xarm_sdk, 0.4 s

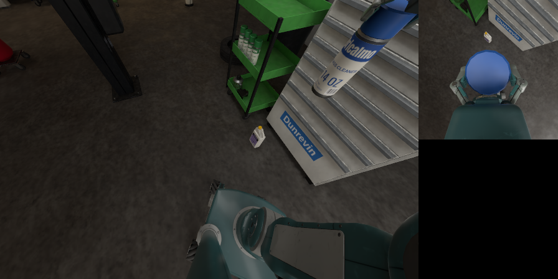R 466 -45 487, 57 -5 -82, -9 -100 -1, 64. Base. Camera 3 176 625, 45 17 -88, 35 -94 0
arm.set_servo_cartesian([465.6, -44.6, 486.8, -179.6, -34.6, -5.2])
arm.set_gripper_position(774)
base.move(0.0, 0.0, 0.0)

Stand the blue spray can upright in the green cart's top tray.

arm.set_servo_cartesian([465.2, -44.1, 488.1, -179.7, -34.7, -5.2])
arm.set_gripper_position(657)
base.move(80.7, 81.3, -4.3)
